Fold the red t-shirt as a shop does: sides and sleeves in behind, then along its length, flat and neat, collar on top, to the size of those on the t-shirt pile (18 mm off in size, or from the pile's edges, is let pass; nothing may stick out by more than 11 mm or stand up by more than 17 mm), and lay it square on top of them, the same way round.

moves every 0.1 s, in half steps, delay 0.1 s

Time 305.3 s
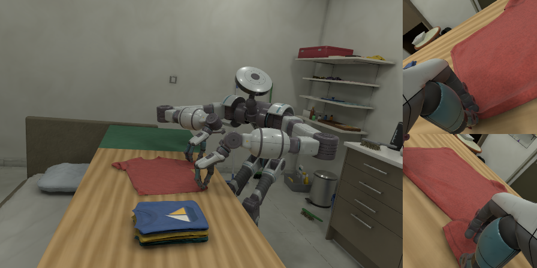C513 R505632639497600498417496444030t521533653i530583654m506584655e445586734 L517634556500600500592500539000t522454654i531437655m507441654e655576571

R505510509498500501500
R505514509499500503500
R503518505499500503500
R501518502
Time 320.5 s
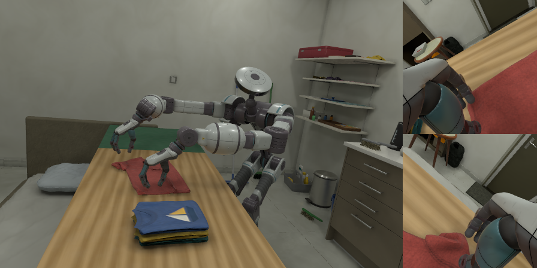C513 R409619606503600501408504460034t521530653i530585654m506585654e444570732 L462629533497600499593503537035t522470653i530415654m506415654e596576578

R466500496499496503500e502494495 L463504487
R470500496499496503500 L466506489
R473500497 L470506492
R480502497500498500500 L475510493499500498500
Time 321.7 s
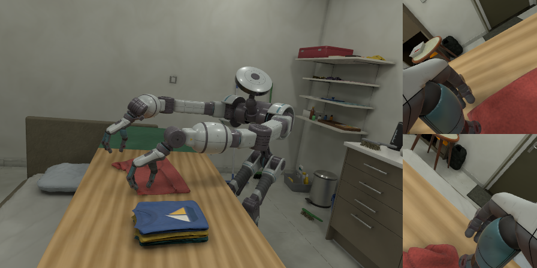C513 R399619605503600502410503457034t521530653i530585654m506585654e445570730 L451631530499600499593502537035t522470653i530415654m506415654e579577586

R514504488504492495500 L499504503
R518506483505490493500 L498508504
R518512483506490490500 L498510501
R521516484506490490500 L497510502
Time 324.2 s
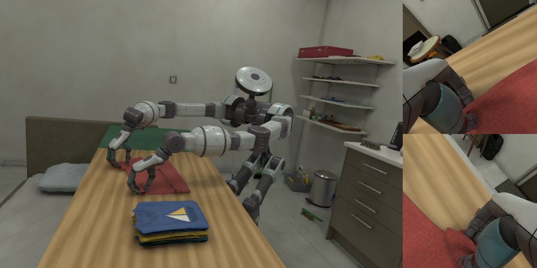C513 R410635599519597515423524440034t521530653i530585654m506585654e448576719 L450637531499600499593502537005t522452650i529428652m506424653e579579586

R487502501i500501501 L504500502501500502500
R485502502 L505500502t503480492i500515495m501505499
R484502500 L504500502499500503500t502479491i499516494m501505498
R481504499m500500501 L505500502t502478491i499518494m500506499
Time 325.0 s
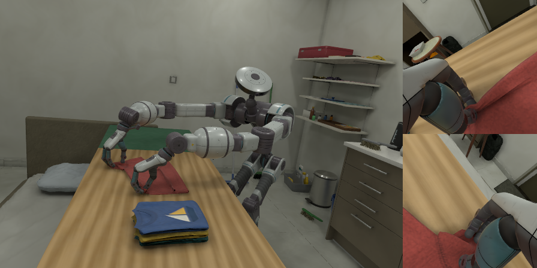C513 R403635599519597515423524440033t521530653i530584655m506584655e449577717 L452637532497600499593503537000t523448650i530429653m506433651e583580584

R479504500i500502500m499502500 Lt502475489i499521492m501506498
R480502502
R484502500 Lt502474489m500506498
R487504501 L500502500i498521491m500507497
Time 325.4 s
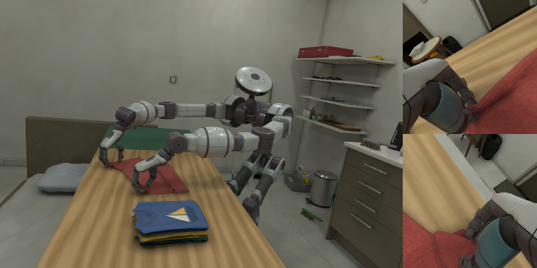C513 R399635600519597515423524440034t521530653i530585654m505585654e449577716 L452637532497600499593503537000t524449651i531429654m507434652e583580584

R491504500m500501500 Lt502473488i498522491
R494502501
Rm501501500 Lm500507497
hold
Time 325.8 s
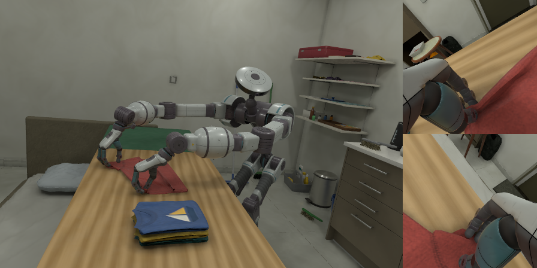C513 R398635600519597515423524440034t521530653i530585654m505585654e450577715 L452637532497600499593503537000t524448651i533430654m506434652e583580584

Lt502472487
R498498501m500501501 Li496522490
R499488503498502504500
R496478505496504505500
R495472507495504507500 Li497523490m501507497
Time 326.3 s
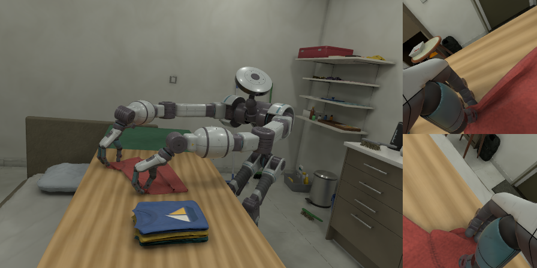C513 R397633600517598514422522441035t521530653i530586655m506586655e449577716 L452637532497600499593503537000t523448651i531430654m505435652e583580584

R491472508493504508500i500499500m500499499e490482531
R485476511493504511500
R476482511492506509500
R470490512493504508500
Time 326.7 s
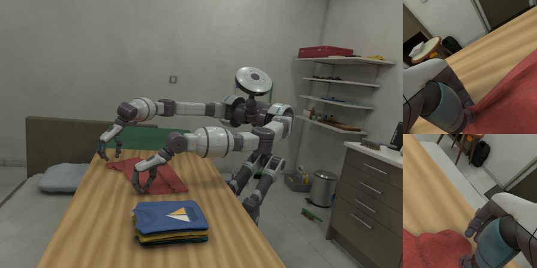C513 R395628602511599509419514442034t521530653i530586655m506585654e447574722 L452637532497600499593503537000t520449651i525429654m505435653e583580584

R466492510495504507500
R468496509495502507500
R476498507496502505500
R487502505
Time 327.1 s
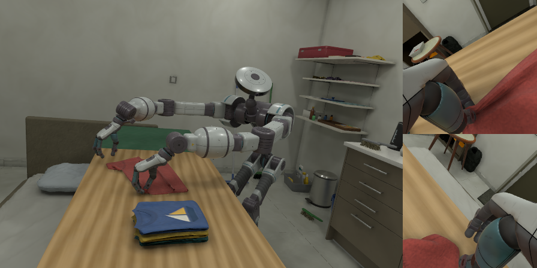C513 R388626604506600504418507444034t521530653i530585655m506585654e446574725 L452637532497600499593503537000t520449651i525429654m505435653e583580584

hold
hold
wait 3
R504500495501502502500t500501500i500498500m500499500
R511502491499506503500t500503499m499500500
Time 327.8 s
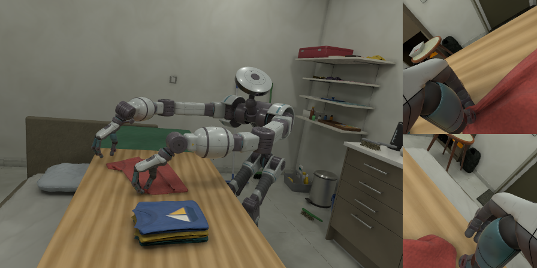C513 R387626604506600504417507444034t521530653i530585655m506585654e446574726 L452637532497600499593503537000t520449651i525429654m505435653e583580584

R515504487499508503500t501512497i500493498m500497499
R516506488499510503500t500500501i500499500m500501500
R518508487498512501500t500505499i500495499m500498500
R516512488498512501500t499495501i500503501m500500501
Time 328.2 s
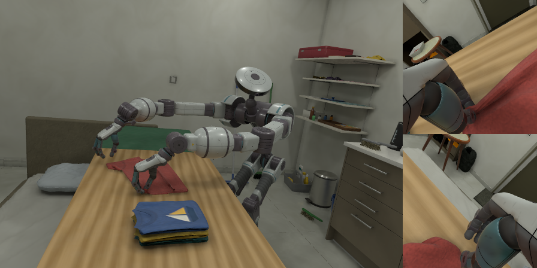C513 R390627602504600503414505448024t522537652i530581654m506584654e446574725 L452637532497600499593503537000t520449651i525429654m505435653e583580584

R516516488499512503500
R515518489499512503500
R515520489499512503500i500501500e504500491
R512520493499512503500
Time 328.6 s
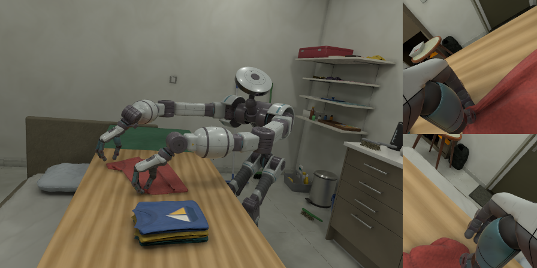C513 R393630600503600501410503456030t521533653i530583655m506584655e447575723 L452637532497600499593503537000t520449651i525429654m505435653e583580584

R509522495499508503500
R503528498498506501500
R502528499
R502522499
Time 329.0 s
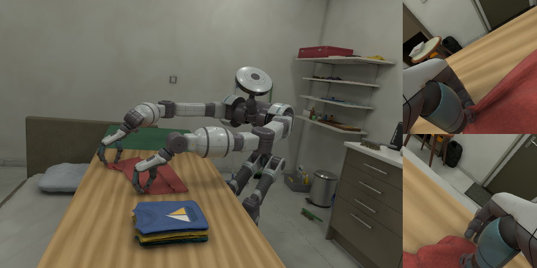C513 R395634599501600500407502462030t521533653i530583654m506584655e447577722 L452637532497600499593503537000t520449651i525429654m505435653e583580584

R500514500
hold
hold
hold
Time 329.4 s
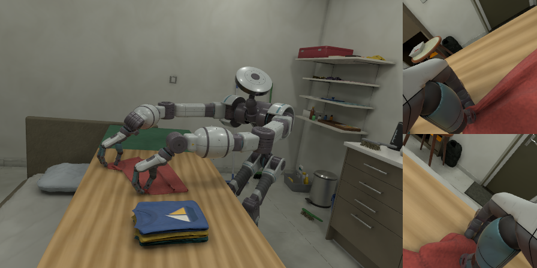C513 R395637599502600500407501463030t521533653i530583654m506583654e447578722 L452637532497600499593503537000t520449651i525429654m505435653e583580584

R500504500t500503500i500497500m500497500
R503504501501500502500t500504500i500496500m500495500
R505504502i500496500
R505504502t500504500i500495500m500495500
R505504504i500495500m500495500
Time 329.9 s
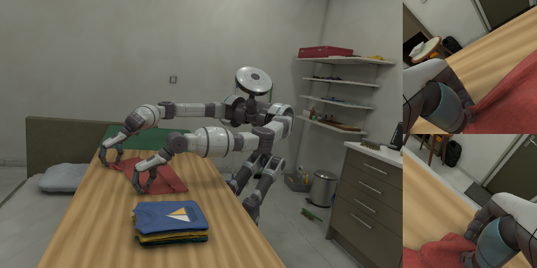C513 R396637599501600500407501463022t521536653i530579654m506579654e447578722 L452637532497600499593503537000t520449651i525429654m505435653e583580584

R506504503499500503500t500503500i500495500m500495500
R506504503t500503500i500495500m500495500
R508504502t500503500i500495500m500495500
R505504502t500502501i500495500m500495500
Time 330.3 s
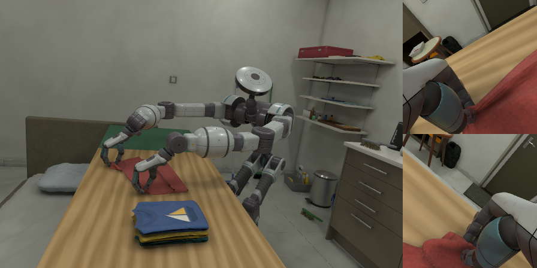C513 R397637600499600500407499463011t521541653i530573655m506572655e447578724 L452637532497600499593503537000t520449651i525429654m505435653e583580584

R505504502t500502501i500495500m500495500
Rt500503501i500494500m500495500
Rt500504500i500494500m500495500
Rt500505500i500493499m500494500
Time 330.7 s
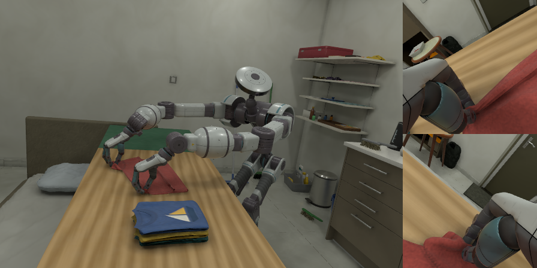C513 R398637600499600500407499463001t521545653i530567655m506566655e446578724 L452637532497600499593503537000t520449651i525429654m505435653e583580584

Rt500506500
Rt501503499i500496499m500498499
Rt502516495i499487496m501494497
Rt503529488i498478491m501489494
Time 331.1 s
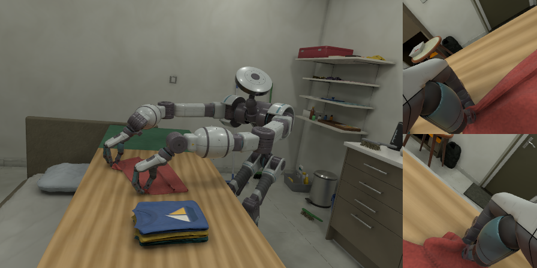C513 R398637600500600500407500463000t521546654i530565656m506563655e446578724 L452637532497600499593503537000t520449651i525429654m505435653e583580584

Rt505538483i498472487m501486493
Ri496474488
hold
hold
R498496501 L499498498
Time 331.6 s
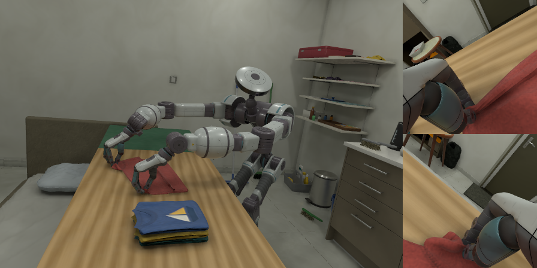C513 R398637600500600500407500462000t520546654i531563655m505561654e446578724 L452637532497600499593503537000t520449651i525429654m505435653e583580584

R501486502 L496494498498500501500
R501478502499500503500 L495490498499500503500
R504474502498500504500e496482509 L497488499
R509468504498500504500 L500486500499500503500
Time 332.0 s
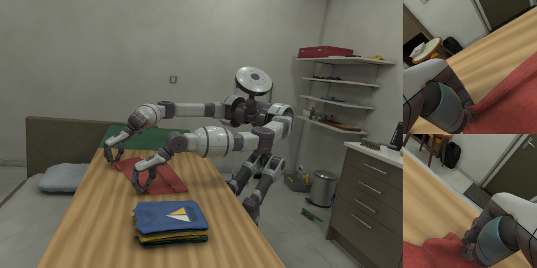C513 R398635600499600500407499462000t520546654i531563655m505561654e446577725 L452636531496600498593504537000t520449651i525429654m505435653e583579584

R515464505498500505500 L500486500498500504500
R517460506498500505500 L503484501498500505500
R524460509498500505500 L507486501498500505500
R530458513498500505500 L511486503498500505500
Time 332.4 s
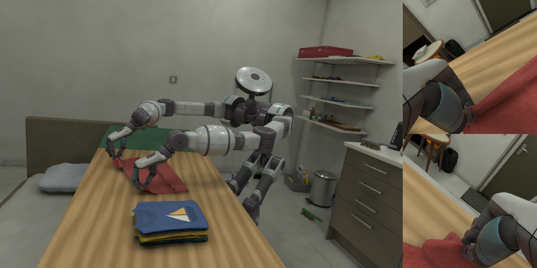C513 R401627601495600498407495463000t520546654i531563655m505561654e445574728 L451633531494600497593507537000t520449651i525429654m505435653e585579583

R537458513498500505500 L510488506497500506500
R544460516498500505500e494478526 L512490505498500508500
R549464518497500506500e494478526 L512494505498500508500
R554468522497500506500e494482526 L515496505498500508500
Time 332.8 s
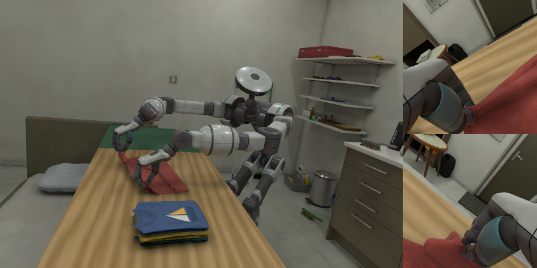C513 R408619604491600496408490463000t520546654i531563655m505561654e444570733 L453630532489599495592512537000t520449651i525429654m505435653e591578580

R561472523498500505500e495488528 L516494507498500508500
R566480527499500507500e495492528 L517496506498500508500
R568484526499500507500e496494525 L517496506498500508500
R568492526498500505500e497496515 L517500506497500506500
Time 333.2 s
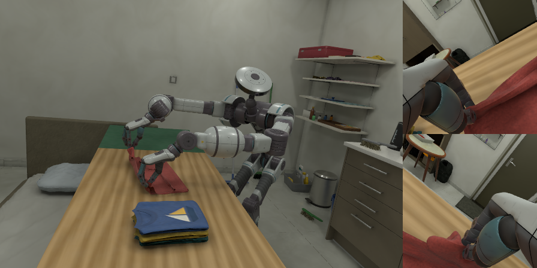C513 R419613609485599494408484463000t520547654i531563655m505561654e443567739 L456629533484598493591518537000t520449651i525429654m505435653e599579577

R562498524498500505500e497498515 L517502506498500505500
R559506524498500505500e498502513 L515502505498500505500
R556510521498500505500e499504510 L513500506499500507500
R553516520498500505500e499506507 L513502506498500505500
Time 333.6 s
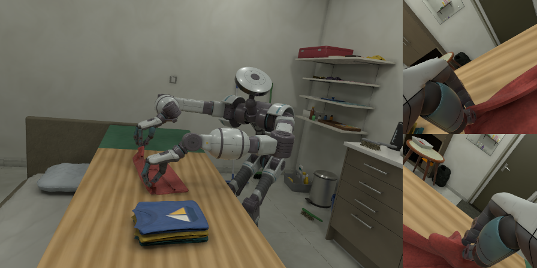C513 R432612614480598492410479463000t520547654i531563655m505561654e442567742 L459629534479597491590523537000t520449651i525429654m505435653e606580575

R548520519498500505500e499508503 L514506504498500505500
R541524516500500504500e500510500 L510506506498500505500e522502494
R535526512499500503500e501512497 L511508503498500505500
R528520509499500503500 L508500502
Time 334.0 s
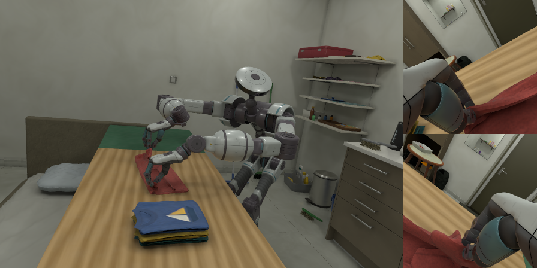C513 R442616618476597490411474463000t520547654i531563655m505561654e442569744 L462630536475596490589527536000t520449651i525429654m505435653e611581574

R521520509499500503500 L508504502499500503500
R512512505 L504502502
hold
hold
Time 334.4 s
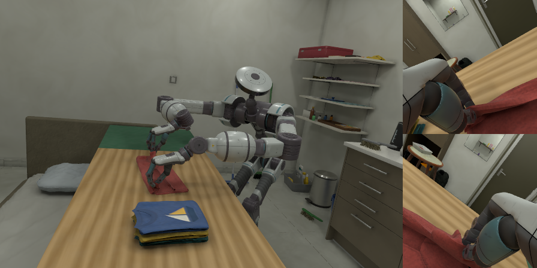C513 R447619620474596489411472464000t520547654i531563655m505561654e442571744 L463630536473596489589529536000t520449651i525429654m505435653e613581573

hold
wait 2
R495500498 L500502500
R491502496 L499504498
R485506495 L499506498499500503500
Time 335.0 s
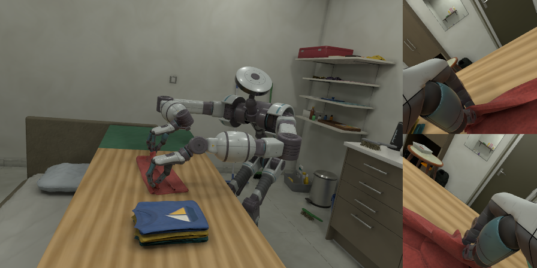C513 R446619620474596490411472464000t520547654i531563655m505561654e442571744 L463630536473596489589529536000t520449651i525429654m505435653e613581573

R484508493 L499506498
R485510495 L500506500499500503500
R488510495498500501500 L500506500
R489512497499500503500 L501506502499500503500m501508496
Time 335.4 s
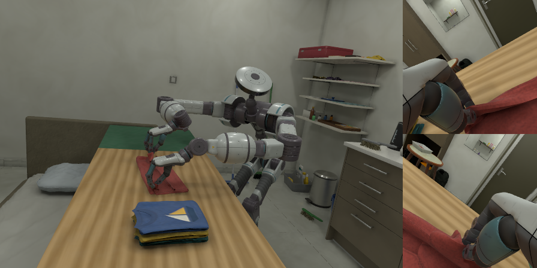C513 R443621618474596490411472464000t520547654i531563655m505561654e442572743 L463631536471595489588531536000t520448651i525429654m505434653e614582573

R492514498 L503506501
R494514497499500503500 L503506501498500501500
R496512498e501498497 L501504502498500501500
hold
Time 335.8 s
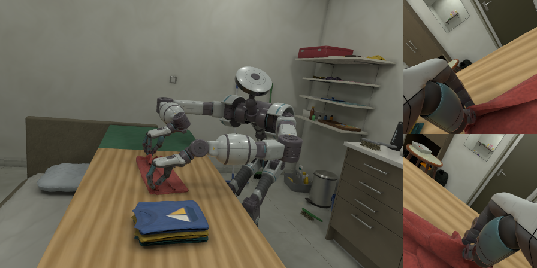C513 R442623618473596489411471464000t520547654i531563655m505561654e442573743 L463632536470595488588532536000t520449651i525429654m505435653e615584573

L500502500
hold
hold
hold
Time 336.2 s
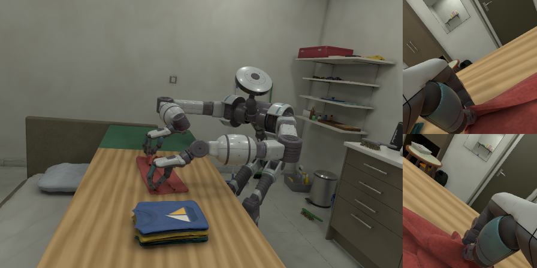C513 R441624618473596489411471464000t520547654i531563655m505561654e442573743 L463633536470595488588532535000t520449651i525429654m505435653e615584573

hold
R504502502
R506506503 L503500501
R509510504498500501500 L504500502499500503500
R512510505499500503500 L504500502
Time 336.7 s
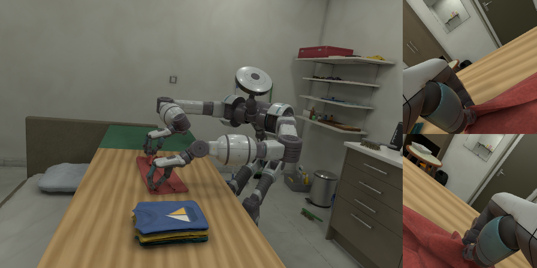C513 R442625618473596489411471464000t520547654i531563655m505561654e442573743 L463633536470595488588532535000t520449651i525429654m505435653e615584573

R515512505499500503500 L504502502
R516514505499500503500 L504500500
R516516507 L507502501
R516514507499500503500 L505500502499500503500
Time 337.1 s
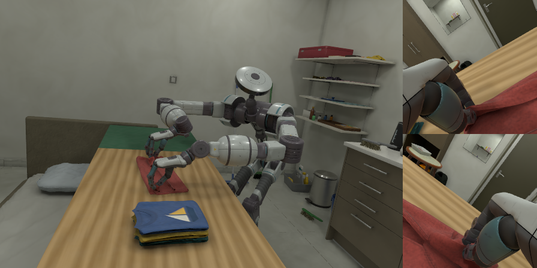C513 R445627619471595488412468464000t520547654i531563655m505561654e442575743 L464633536469594487587534535000t520449651i525429654m505435653e616584573

R516512507 L505502502
R517512506499500503500 L505502502
R515512505 L505500502
R514512504 L504500502499500503500
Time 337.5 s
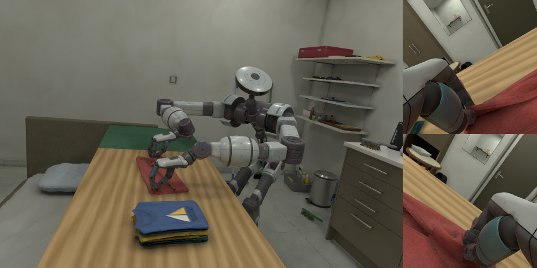C513 R448630620469594487413467464000t520547654i531563655m505561654e442577743 L465633537468594487587535535000t520449651i525429654m505435653e618585573

R511510503 L503500501
R509508504499500503500e500498496 L503502501
hold
R503500501
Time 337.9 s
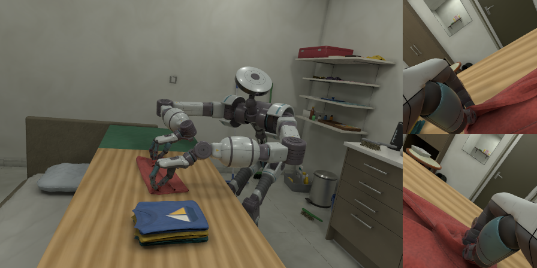C513 R450632621468594487413465465000t520547654i531563655m505561654e442577743 L466633537467593487587536535000t520449651i525429654m505435653e619586572

hold
R500500500
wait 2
R500500500501500497500 L501500502501500497500
R503498501503500494500t505531487i498481491m502494495 L503500501502500495500t504478490i503519492m501504497
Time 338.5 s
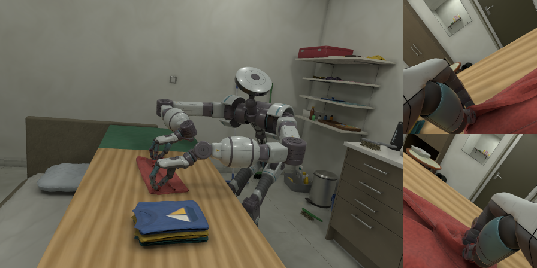C513 R450632621468594487413465465000t520547654i531563655m505561654e442577742 L466633537467593487587536535000t520449651i525429654m505435653e620586572

R503498501504500491500t503510495i499500498m501508499 L503498501504500491500t502497498i503504497m500493500e491480500
R503498501503500489500t502489499i501517499m501516500 L503498501505500488500t501516502i503489500m500484502
R504498502504500486500t503482501i502519501m501520501 L503496501505500488500t500521503i503486501m500483502
R504498502505500485500t502480501i501520499m500517500 L505500502504500486500t500521502i502486501m500487501
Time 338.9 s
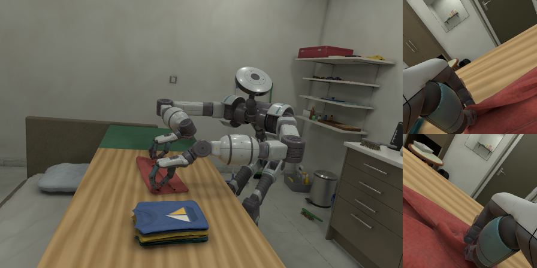C513 R451632621473596489411471464001t520547652i529569654m506570654e442577743 L467633537472595489588530536004t521451651i528427653m506427653e618583572

R504498502507500484500t500491501i500509500m500509500 L504498500505500485500t500509500i501494500m500494500
R505498502507500484500i500502499m500502500 L505498502505500485500t500502500i500499500m500498500
R504498502507500484500t500501500i500499500 L504500502507500484500
R504500500506500483500 L504500502506500483500
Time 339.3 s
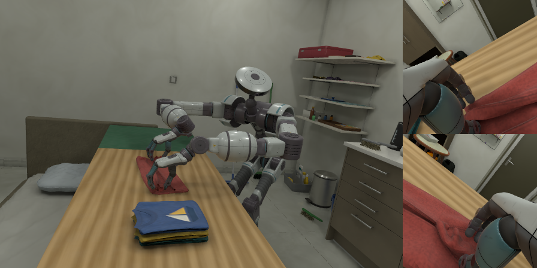C513 R453631622484598494409482463036t521530653i530586654m506586654e442576743 L468633538481598492591520537035t521470653i530414654m506414654e614580573

R503498501505500484500 L503498501505500484500
R503500501505500485500 L504498502505500485500
R503498501506500487500 L504498502505500488500
R504498500505500488500e501492497 L504498502505500488500
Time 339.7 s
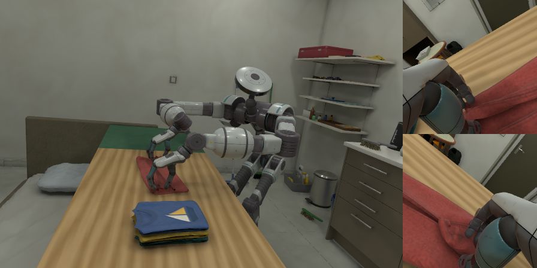C513 R454631623495600498407494462034t521531653i530585654m506585655e442576743 L469633539492600497592509537035t521470653i530415654m506414654e610578574

R503498501503500489500 L503500501503500489500
R503500501502500492500 L501500502502500492500
L501500502502500495500
hold
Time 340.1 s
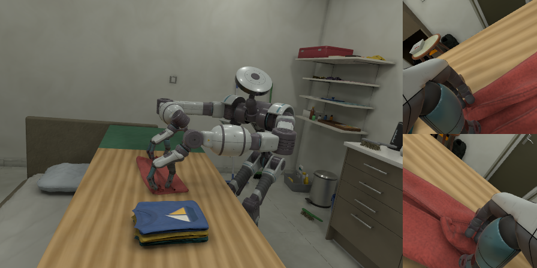C513 R455631623502600501407502462034t521531653i530585654m506585655e442575743 L470633539499600499593501537035t521470653i530415654m506414654e606576575

hold
hold
R498498497501506497500 L498500501501500497500
R495496491502510495500 L497500502502500496500
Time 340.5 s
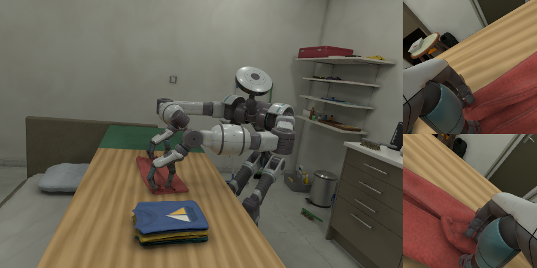C513 R455631623503600501407503463034t521531653i530585654m506585655e442575743 L470633539500600500593500537035t521470653i530415654m506414654e606576575

R495496487502514492500 L495498503503500494500
R496496484503516489500 L497498502502500492500
R495496482503520489500 L495498503502500492500
R493496483503522489500 L496500505504500491500
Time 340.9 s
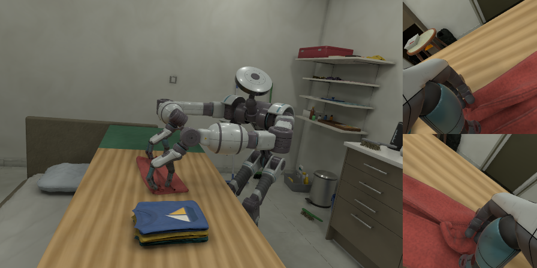C513 R454630620510600502404510473034t521531653i530585654m506585655e443575739 L470632540505600502593495537035t521470653i530415654m506414654e602575576

R494498481502522487500 L496500505503500489500
R494500481504524486500e506498467 L496500505503500489500e471484510
R494502481502526487500e508500466 L496500505505500488500
R495500480500526488500e507502468 L497498506505500488500
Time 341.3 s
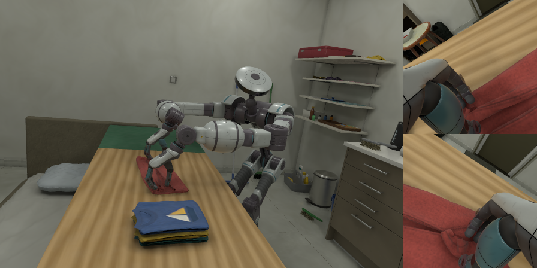C513 R453630616519598502402519490034t521531653i530585654m506585655e444576732 L469633541512599505592487537035t521470653i530415654m506414654e597573577

R495500480499526489500e508504473 L497498506503500489500
R495504482500524491500 L500502504503500489500
R496504484500522491500 L498500505504500491500
R498506488501520493500 L498502505503500494500
